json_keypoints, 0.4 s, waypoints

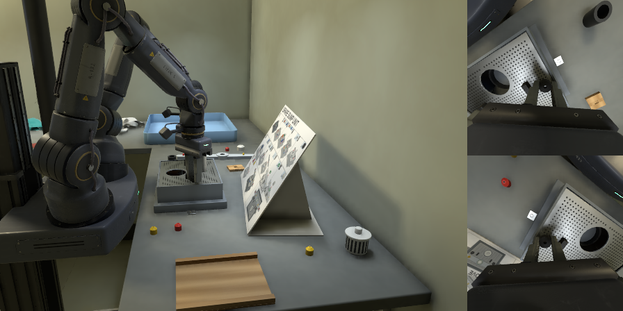R 354 -58 92, 1 0 -100, -59 81 0, 23. L 353 133 92, -1 0 -100, 55 83 0, 23. Base. Camera 309 -995 451, 16 94 -30, 99 -17 1
{"right": {"points": [352.8, -58.5, 212.3, 366.3, -75.7, 92.3, 340.7, -40.6, 92.2]}, "left": {"points": [354.1, 132.6, 212.2, 365.4, 150.7, 92.2, 341.5, 114.4, 92.3]}, "base": [0.0, 0.0, 0.000]}

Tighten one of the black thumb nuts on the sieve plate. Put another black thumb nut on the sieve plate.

{"right": {"points": [353.7, -59.1, 211.6, 370.6, -82.8, 91.6, 336.1, -35.6, 91.7]}, "left": {"points": [354.4, 132.9, 210.6, 369.2, 155.4, 90.6, 339.8, 110.7, 90.6]}, "base": [-0.1, -0.1, 0.000]}
